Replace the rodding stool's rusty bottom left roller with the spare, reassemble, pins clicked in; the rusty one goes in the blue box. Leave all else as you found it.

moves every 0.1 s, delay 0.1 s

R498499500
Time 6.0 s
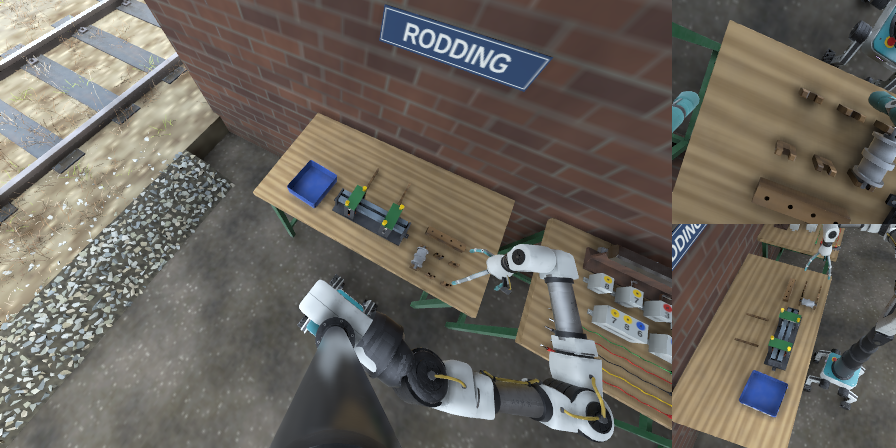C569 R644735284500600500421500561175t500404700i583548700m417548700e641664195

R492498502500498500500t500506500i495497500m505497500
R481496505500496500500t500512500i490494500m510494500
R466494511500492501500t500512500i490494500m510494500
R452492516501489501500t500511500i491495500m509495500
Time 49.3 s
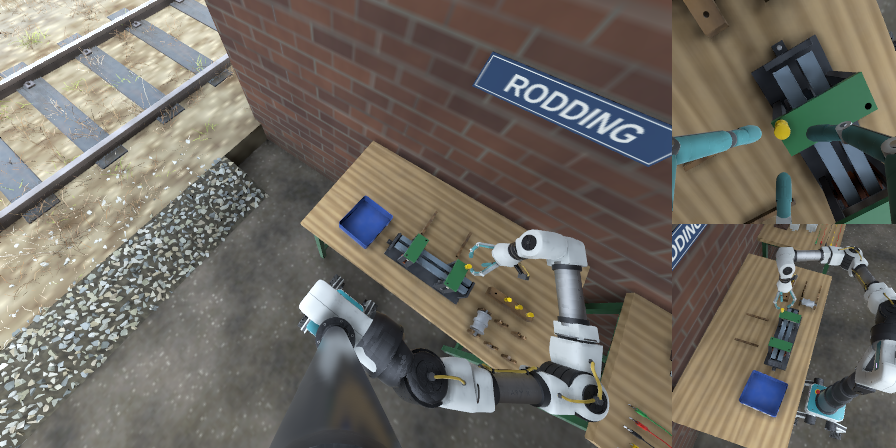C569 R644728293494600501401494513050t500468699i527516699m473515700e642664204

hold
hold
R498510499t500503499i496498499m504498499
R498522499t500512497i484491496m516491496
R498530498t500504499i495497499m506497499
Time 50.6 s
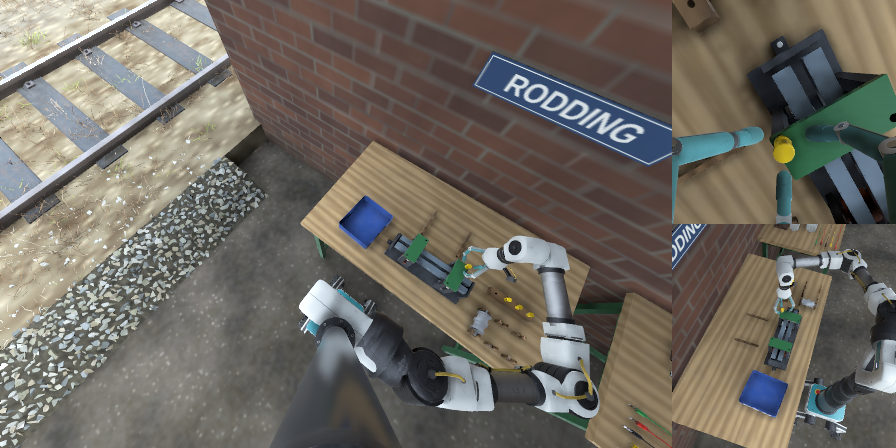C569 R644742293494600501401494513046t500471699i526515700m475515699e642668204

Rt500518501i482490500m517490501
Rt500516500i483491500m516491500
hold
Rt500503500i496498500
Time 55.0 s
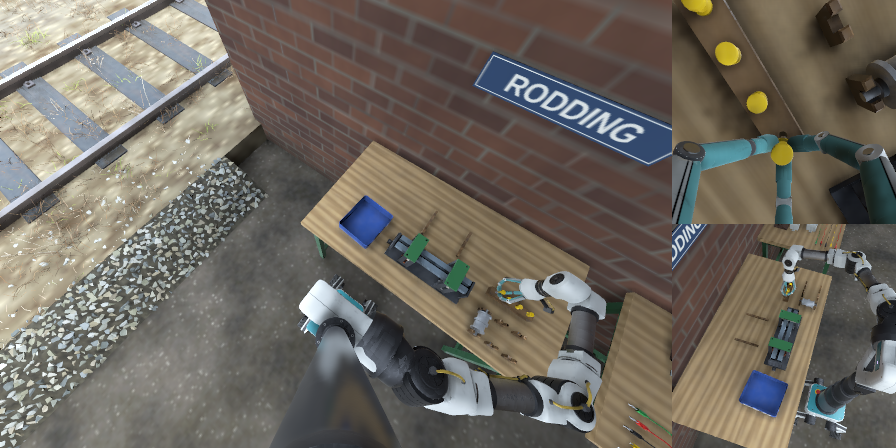C569 R688764269495600502401494514010t500486700i510505699m492504698e641672197

Rt500507497i495496499m505498502
Rt500513498i491495499m509496500
Rt500506501i494499501m505497499
R497497499
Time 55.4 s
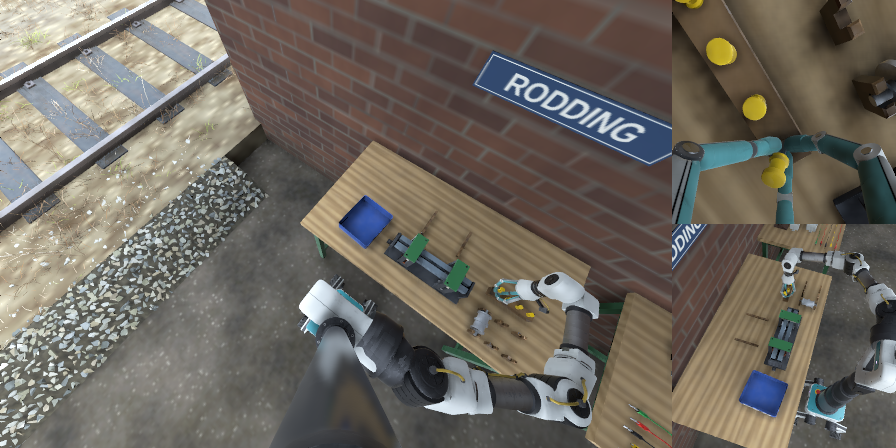C569 R686769268494600501401494513004t500492699i507504700m493506702e639673197

hold
hold
R498497501
hold
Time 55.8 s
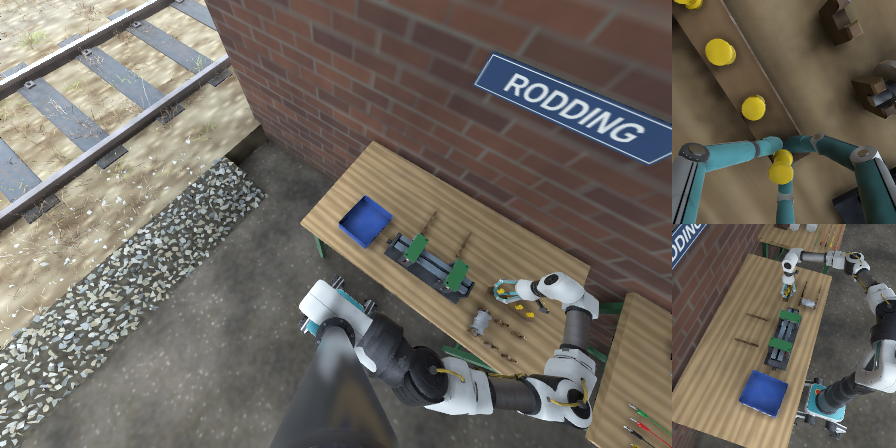C569 R686768268494600501401494513004t500492700i507504701m493506702e639673197

hold
hold
hold
Rt500499500i500500499m500499499
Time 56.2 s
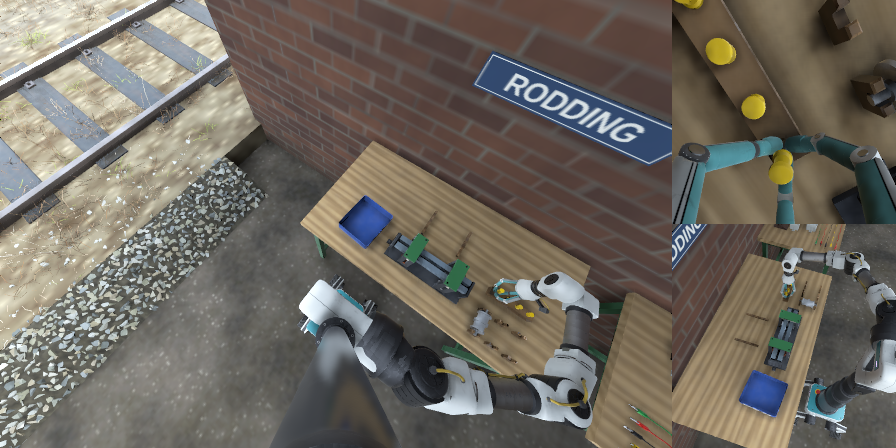C569 R686768268494600501401494513004t500492700i507504701m493506702e639673197

Rt500501500i500500501m500500501
Rt500499500i501500500m499500500
Rt500499500i501501500m499501500
Rt500497500i502501499m498501499
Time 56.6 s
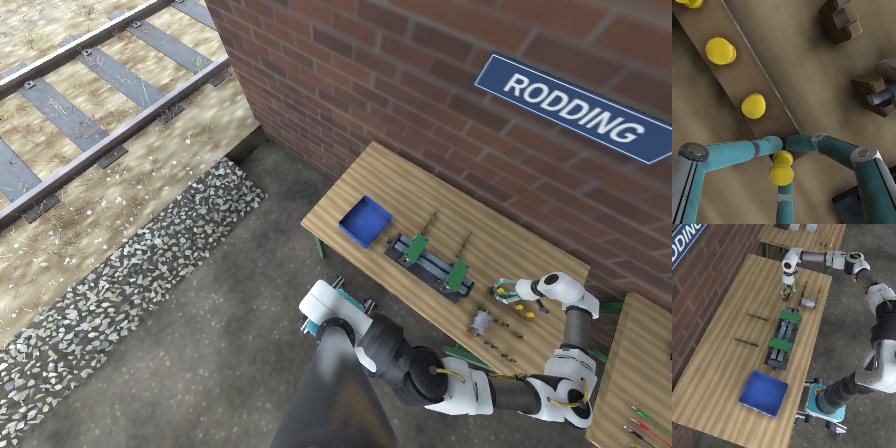C569 R686768268494600501401494513007t500490700i508505701m491506702e639673197

Rt500497500i503502500
Rt500492500i507504500m493504499
Rt500488499i510506499m490505498
Rt500485499i512507498m487506498
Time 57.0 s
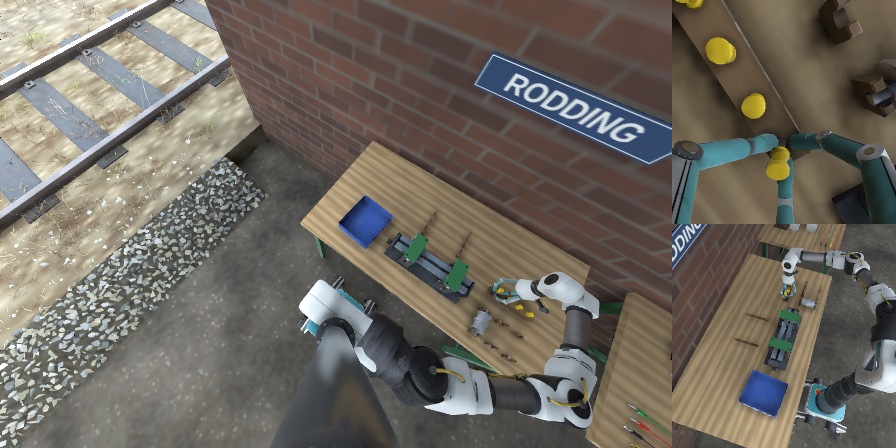C569 R686768268494600501401494513022t500482700i515508701m485510701e639673197

Rt500484500i514508499m486507499
Rt500483500i515508499m486508499
Rt500483500i515509500m485508500
Rt500483500i515509500m485508500
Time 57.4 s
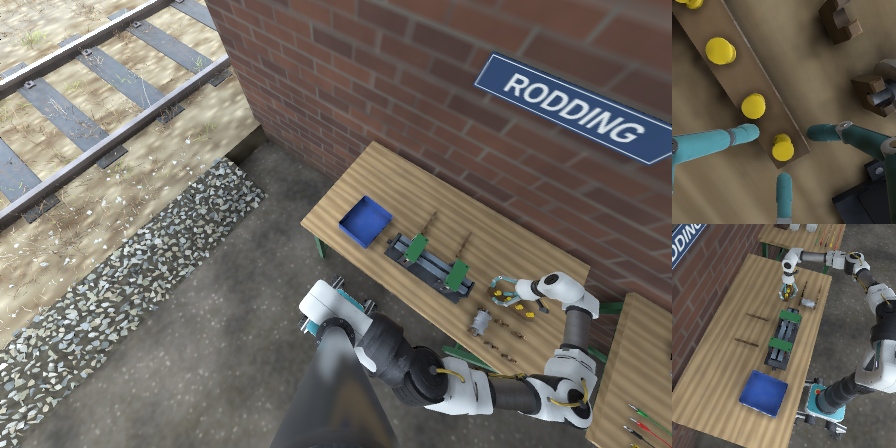C569 R686768268494600501401494513063t500460699i532518699m468519700e639673197

Rt500485500i514508500m486508500
Rt500492500
hold
hold
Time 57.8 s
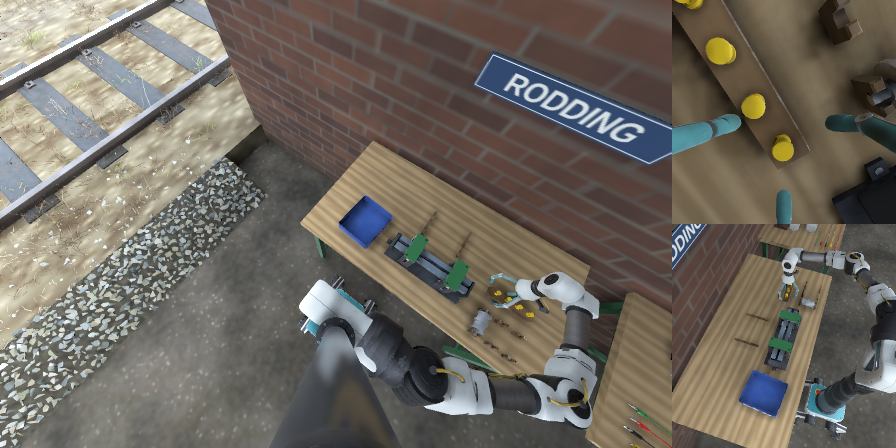C569 R686768268494600501401494513093t500447700i546526699m454526700e639673197

hold
R498492500
R498481500
R497466501500501500500
R494454501500503500500
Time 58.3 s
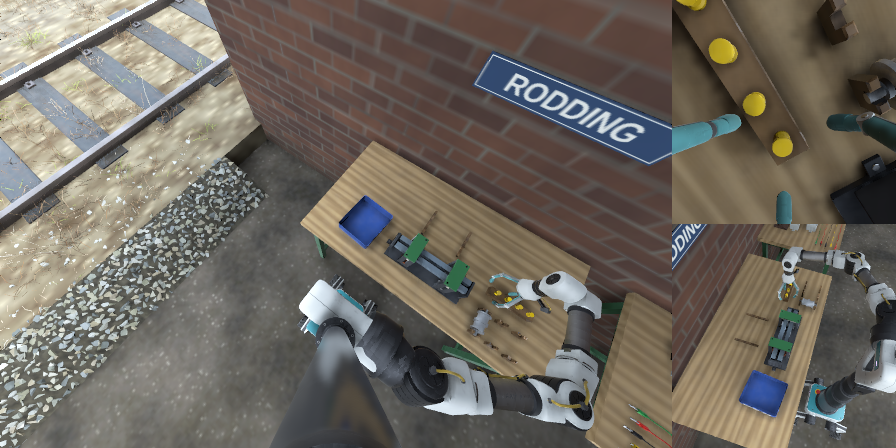C569 R686762268494600501401494514093t500447700i546526699m454526700e639672195

R482451505499506499500
R465456511499511499500e500483488
R449463516499514499500
R440469519499515499500
